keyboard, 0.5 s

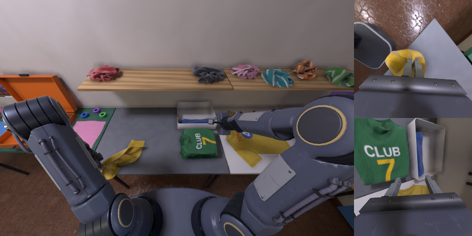R 229 551 438, -11 81 57, -1 -57 82, 66. L -459 730 258, 0 100 0, -61 0 79, 7. Base. Head 0 48. Camera 771, 0 74 67, 100 0 0

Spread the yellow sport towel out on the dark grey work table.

L> d33 r1 w1 x2 B 0 32 0.0
